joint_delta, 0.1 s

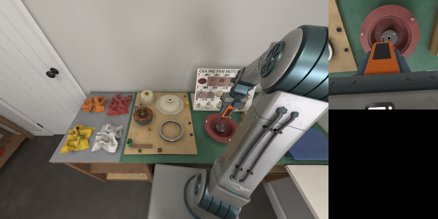R joints 17 15 -3 116 1 49 -26, 459 -141 193, 0 0 -100, 9 -100 0, 42. Torso joints 530. Base. Camera 1 158 717, 64 7 -77, 10 -99 0

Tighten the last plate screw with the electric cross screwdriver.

R503485498494499521497490 B500500500
